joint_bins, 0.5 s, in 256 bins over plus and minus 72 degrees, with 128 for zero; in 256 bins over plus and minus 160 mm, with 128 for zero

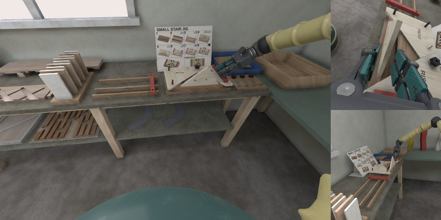R joints 139 36 8 83 19 -69 62, 805 -349 120, 1 79 -62, 100 4 7, 33. Torso joints 405. Base. Head -2 45. Camera 132 -4 494, 71 -3 -71, -4 -100 0

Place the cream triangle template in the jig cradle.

124 124 128 122 127 120 133 83 128 128 128 128 128 128
